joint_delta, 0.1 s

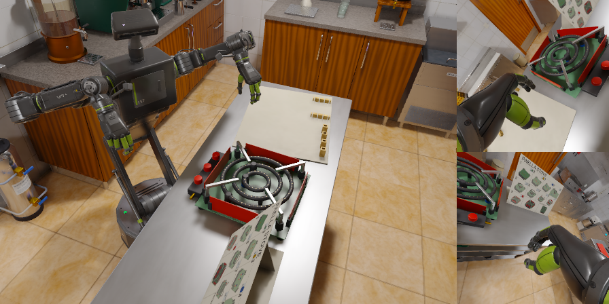R joints 130 67 -97 115 89 -85 49, 440 -283 1167, 0 0 -100, 100 0 0, 24, tips 15 28 125, 23 66 125, 6 66 125, -10 40 66, -22 39 59. L joints 126 66 -93 116 88 -87 49, 439 278 1167, 0 1 -100, -100 0 0, 70, tips 15 -4 124, 24 -89 125, 7 -90 125, -10 -40 66, -21 -39 59. Torso joints 411. Base. Camera 1362 -597 1948, -58 49 -65, 63 78 3

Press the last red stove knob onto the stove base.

done
